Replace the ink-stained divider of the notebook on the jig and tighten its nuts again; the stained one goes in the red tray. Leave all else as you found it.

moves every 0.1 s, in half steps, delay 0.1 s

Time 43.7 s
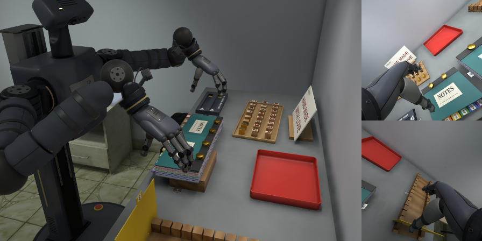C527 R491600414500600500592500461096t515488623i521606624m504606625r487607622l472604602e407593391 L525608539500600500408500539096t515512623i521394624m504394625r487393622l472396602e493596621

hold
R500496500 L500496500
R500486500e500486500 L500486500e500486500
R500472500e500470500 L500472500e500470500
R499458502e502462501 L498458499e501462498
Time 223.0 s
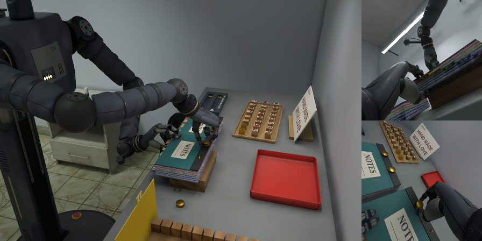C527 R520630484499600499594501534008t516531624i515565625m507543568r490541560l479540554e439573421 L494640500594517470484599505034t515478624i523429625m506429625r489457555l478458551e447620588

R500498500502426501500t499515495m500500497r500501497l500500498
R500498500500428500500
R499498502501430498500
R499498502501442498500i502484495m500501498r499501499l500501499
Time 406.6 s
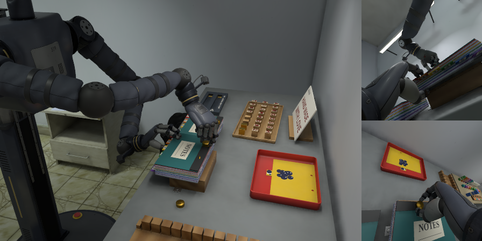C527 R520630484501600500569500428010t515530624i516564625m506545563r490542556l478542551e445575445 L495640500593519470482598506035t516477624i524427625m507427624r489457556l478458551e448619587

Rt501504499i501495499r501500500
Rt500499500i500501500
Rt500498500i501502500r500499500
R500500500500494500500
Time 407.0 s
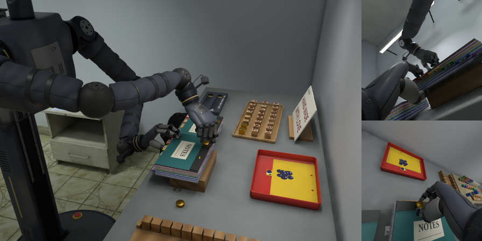C527 R520630484500600500570500428012t515529624i516566625m506545563r491542556l478542551e445575445 L495640500593519470482598506035t516477624i524427625m507427624r489457556l478458551e448619587

R500500500500456500500
R501500498500416500500
R499502496500396500500e474498402
R499502497502392501500i500499500
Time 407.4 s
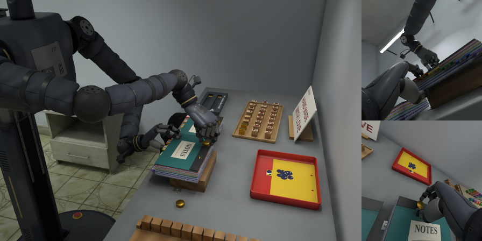C527 R520629484500600500593500462013t515528624i516567625m506545563r490542556l478542551e441575431 L495640500593519470482598506035t516477624i524427625m507427624r489457556l478458551e448619587

R500500500502398501500e478488435
R500500500503408499500
R501498498501416498500e490488472
R501500498500422500500
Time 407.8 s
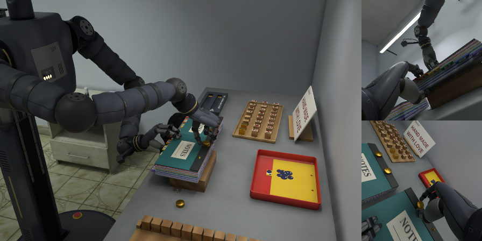C527 R520630484500600500594500533013t515528624i516566625m506545563r490542556l478542551e438573421 L495640500593519470482598506035t516477624i524427625m507427624r489457556l478458551e448619587

R503498499502426501500
R503500499502426501500
R503500499500424500500
R500500500500430500500t500498501i499497501m500498512r500498510l501497509
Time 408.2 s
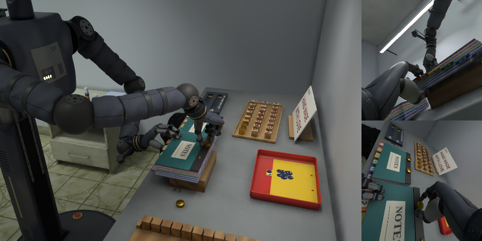C527 R520629484499600500568500573013t515527624i516566625m506545563r490542556l478542551e439575423 L495640500593519470482598506035t516477624i524427625m507427624r489457556l478458551e448619587

R499502502501456498500
R500500500501484498500i500496500
R501500496t500505499i500496498m500501502l500500502
R501500498500508500500t501515497i502488496m500500498r500501498l500501498
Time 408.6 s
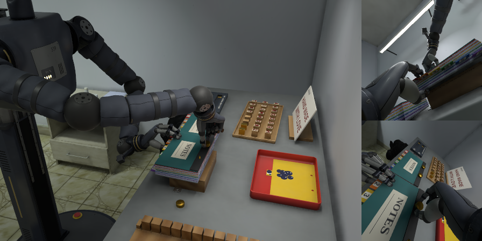C527 R520630484500600500540500592013t515525625i515564626m507543574r490540565l479539559e441577430 L495640500593519470482598506035t516477624i524427625m507427624r489457556l478458551e448619587

R501500498500528500500t502521495i503483494m500500497r500500497l501500497
R501500498500546500500t502519495m500500497l501500497
R501500498500562500500m500500497r500500497l501500498e488478457
R501500498500572500500t501511497i501488497m500500497r500500497l500500498e490484465
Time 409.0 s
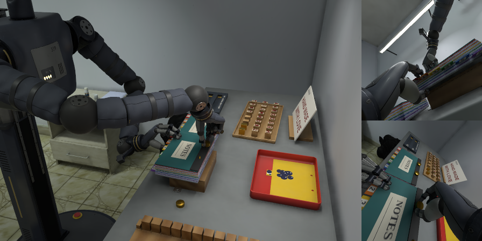C527 R520630484500600500561500579009t515529624i517562625m507543571r490540563l479539556e439575423 L495640500593519470482598506035t516477624i524427625m507427624r489457556l478458551e448619587

R501500498500574500500t501507498i500492498m500500497l500500498e491500481
R501500498500576500500m500500497r500500497l500500498
R501500498500570500500m500500497l500501498
R503500499500558500500m500500497r500501498l500501498
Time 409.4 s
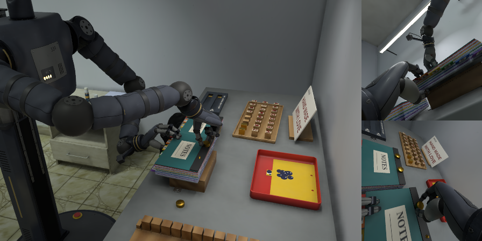C527 R520630484500600500591500542010t515529624i516563626m507544568r490540560l479539554e438575421 L495640500593519470482598506035t516477624i524427625m507427624r489457556l478458551e448619587

R501500498500538500500t502508498i501490497m500500497r500501498
Rt502507499i501491498m500501498l500501499
R501500498500504500500r499501499l500501499
Rt501508498i501490497m500501499
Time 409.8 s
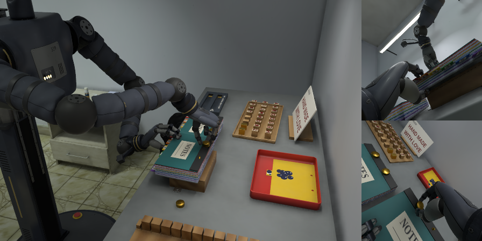C527 R520630484500600500599500514010t515528624i516563626m507544564r490541557l479541552e439575423 L495640500593519470482598506035t516477624i524427625m507427624r489457556l478458551e448619587

Rt501509498r500501499l500501499
Rt501508498i501492497r500502499
Rt501509498i501490497
Rt501510498i501489497
Rt501508498i501492498
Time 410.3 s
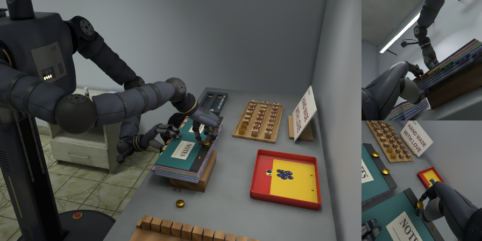C527 R520630484500600500599500514010t515528624i516563625m507545563r490543556l478542551e439575423 L495640500593519470482598506035t516477624i524427625m507427624r489457556l478458551e448619587

Ri501490497
Rt501509498
Rt500507498i501491497
Rt500508498
Rt501510497i502489497
Rt501512497i502488497
Rt501514496i502486496
Rt501512497i502487496m500500499
Rt500507499i501492498
Rt500509498i501490497
Rt500507498i500492497
Rm500500501
Rt501509498i502490497
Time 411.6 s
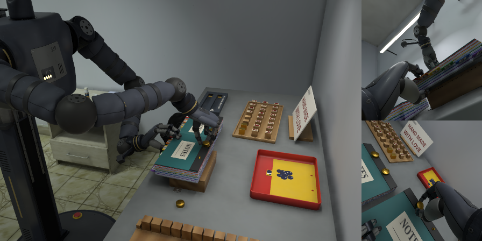C527 R520630484500600500599500514010t515528624i515563625m507545562r490543556l478542551e439575423 L495640500593519470482598506035t516477624i524427625m507427624r489457556l478458551e448619587

Rt501511497i502488497
Rt501513497i502487496
Rt500511498i501488497m500500499
Rt500509498i501490497
Rt501511497i502488496
Rt501513497i502487496
Rt501515496i502485495
Rt501516495i503484494
Rt501517495i503483494
hold
Rt501514496i502486495
Rt500511497i501489497
R499500497t500504499i500496499
Rt500499500i500501500
Rt500498500i500502500
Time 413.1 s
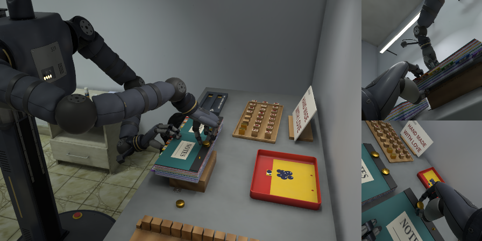C527 R520629484500600500599500514010t515529624i516563625m507545562r490543556l478542551e439575423 L495640500593519470482598506035t516477624i524427625m507427624r489457556l478458551e448619587

R499500497500492500500t500497500i500502500
R498500499500464500500t500497500i500502500
R500500500502436501500e497486484
R501500498502424501500
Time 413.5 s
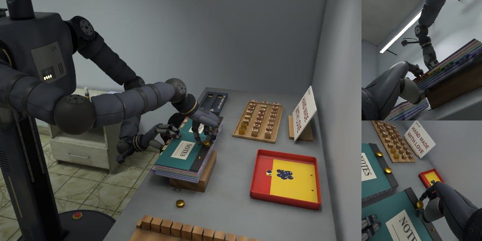C527 R520630484500600500595500531015t515525624i516567626m507545562r490543556l478542551e438574421 L495640500593519470482598506035t516477624i524427625m507427624r489457556l478458551e448619587

R503498499500424500500i501500499
R502502501500426500500
R501500503500424500500
R500500500500428500500t500505500i499498501m499499512r500497510l501497509
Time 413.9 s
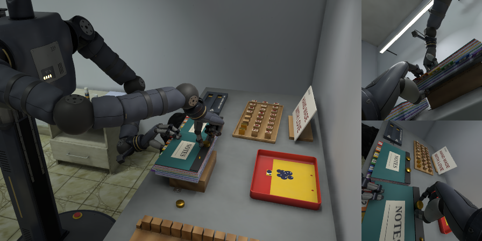C527 R520630483499600500569500572016t515525624i516567625m507545562r490543556l478542551e438575423 L495640500593519470482598506035t516477624i524427625m507427624r489457556l478458551e448619587

R500500500503452499500t500506500
R500500500
Rt500502499i500498499l500500502
R500500500498506499500t500506498i500494498m500501500r500501499l500500499
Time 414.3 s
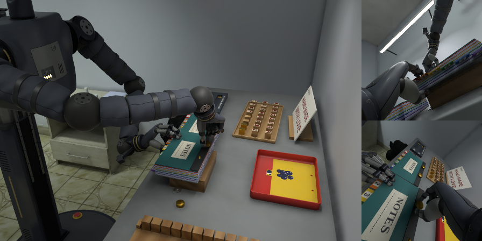C527 R520629484500600501540499592012t516528625i516566626m506543574r490540566l479539560e441577430 L495640500593519470482598506035t516477624i524427625m507427624r489457556l478458551e448619587

R500502500498526499500t500510497i501490497m500500497r500500497l500500497
R501500498500546500500t500508498i500493498l501500497e490492459
R501500498500560500500m500500497r500500497
R501500498500570500500m500500497r500500497l501501497e488486465
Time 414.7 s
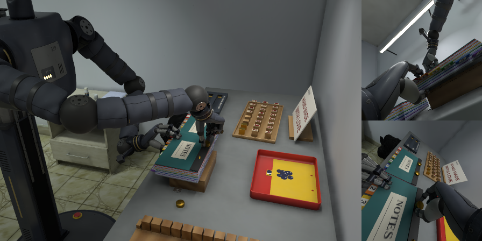C527 R520630484500600500556500583010t515529624i516564625m506544572r490540564l479539557e439576425 L495640500593519470482598506035t516477624i524427625m507427624r489457556l478458551e448619587

R501500498502574501500t502508498i501493498m500500497e492496479
R501500498502576501500t502507499i501494499m500500497r500500497
R501500498500570500500m500500497r500500497l500500498
R500498500500558500500m500500497l500500498
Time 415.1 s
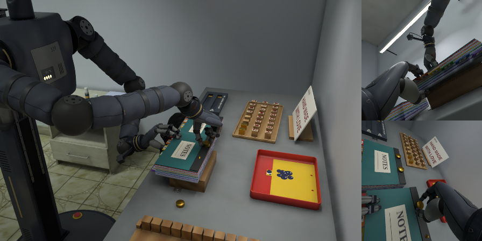C527 R520630484500600501593500537010t515530624i515565625m506544568r490540560l479540554e438574421 L495640500593519470482598506035t516477624i524427625m507427624r489457556l478458551e448619587

R500500500500540500500t501506499i501492498m500500497r500501498
R501500498500520500500l500501499
R501500498
hold
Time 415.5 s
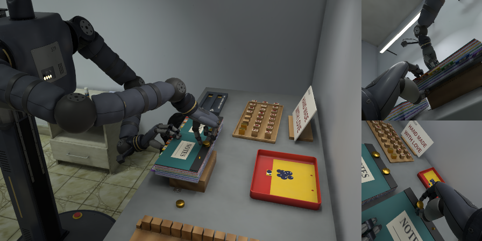C527 R520629483500600501599500514010t515530624i515565625m506544565r490541558l479540552e439574422 L495640500593519470482598506035t516477624i524427625m507427624r489457556l478458551e448619587

Rt501506498m500501499r499501499l500501499
hold
Ri501493498
Rt500503499i500497499
R500500500500502500500t500500501i500501500m500499501r501499501l500499501
R500500500500500500500t500498500i500502500
R500500500500498500500t500497500i500503500
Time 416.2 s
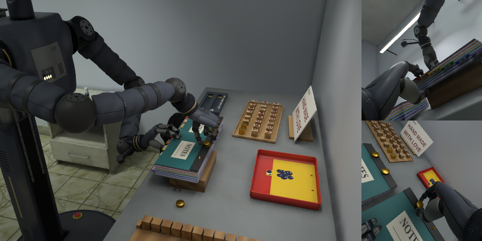C527 R520630484500600500599500513012t515529624i515566625m506544564r490541557l478541552e439574423 L495640500593519470482598506035t516477624i524427625m507427624r489457556l478458551e448619587

R501500498500478500500 Li496526491
R501500498500448500500e495492484
R501500498500428500500t500499500m500500504r499500503l500500502
R501500498500424500500t500499500m500500506r500500504l500500503 Li498526492
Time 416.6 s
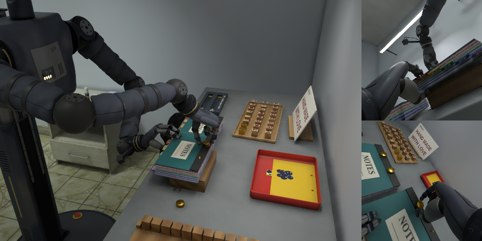C527 R520630483500600500592500538015t515526624i515569625m506544565r491541558l478541553e438573420 L495640500593519470482598506035t516477624i522427625m507427624r489457556l478458551e448619587

R500500500502426501500m500500506r500499504l500499503
R500500500500426500500m500500505r500498503l500500502
R500500500500424500500m500499503r500499503l500500502
R500502500500438500500t500504500i499495500m500500503r500501504l501499504
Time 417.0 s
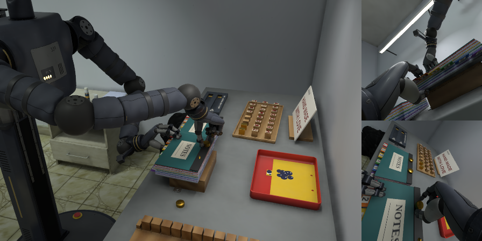C527 R520629483499600500564500577016t515526624i515569625m506544571r490539562l478540556e439576423 L495640500593519470482598506035t516477624i522427625m507427624r489457556l478458551e448619587

R500500500501468498500
Rt500504500i500495500
R501500498500500500500t500501500i500498500
R503500499500514500500t501507498i501492498m500500499r500500499l500500499
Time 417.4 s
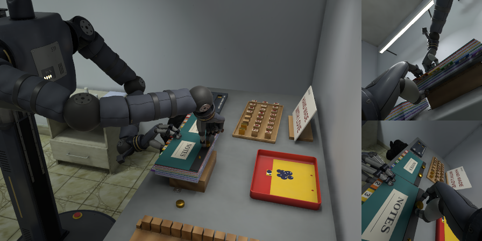C527 R520629483500600500540500592011t515528624i515566626m506543574r490540566l479539560e441577430 L495640500593519470482598506035t516477624i522427625m507427624r489457556l478458551e448619587

R502500501500536500500t501513496i502486495m500500497r500500497l500500497e490492465
R499500497500554500500t502517495i503484494l501500497 Lt506450473
R499500497500566500500m500500497r500500497
R500500500500572500500t502517495i502485495m500500497r499500497l501501497e489494474
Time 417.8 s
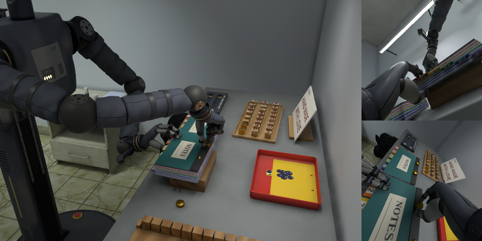C527 R520630483500600500560500580009t514529624i515563625m507544571r491540564l479539557e439575424 L495640500593519470482598506035t516477624i522427625m507427624r489457556l478458551e448619587

R500500500500576500500i502484495m500500497
R500500500500574500500m500500497r500500497
R500498500500564500500t503516495m500500497r500501497l500500498
R500500500501552498500
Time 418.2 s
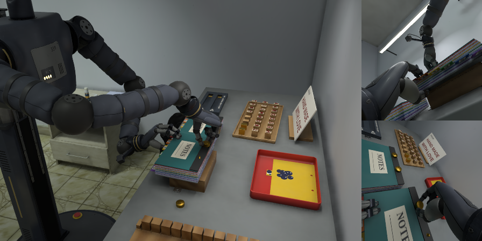C527 R520630483500600500593500538009t514530624i515564625m507544568r490540561l479540555e438573421 L495640500593519470482598506035t515477624i522427625m507427624r489457556l478458551e448619587

R500500500501530498500m500500497r500501497l500500498
hold
hold
Rt503515496m500501498r500501499l500501499
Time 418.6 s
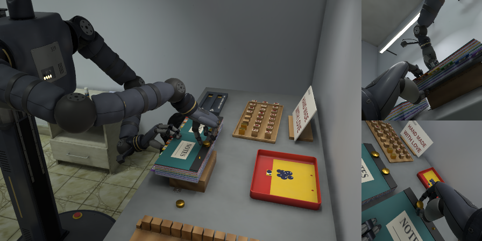C527 R520630484501600500599499514009t514530624i515564625m507544565r490541558l479540552e439574422 L495640500593519470482598506035t515477624i522427625m507427624r489457556l478458551e448619587

hold
Rt502509498i501490498m500500499
R500498500501502503500t500502500i500498500m500499501r500499500l500499500 Lm499523491
Rt500499500i500501500l500499501
R500500500500500500500t500498500i500502500
